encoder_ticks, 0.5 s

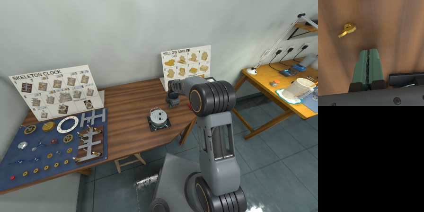R joints -29 39 92 0 49 -100, 502 242 29, 0 1 -100, -78 -62 0, 1. Torso joints 472. Base. Head 17 52. Camera 12 189 643, 59 18 -79, 29 -96 0
1722,2489,3092,2052,2608,907,1,472,0,0,2048,2242,2641

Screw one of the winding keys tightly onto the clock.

1665,2381,3137,2050,2668,678,0,472,0,0,2048,2242,2641
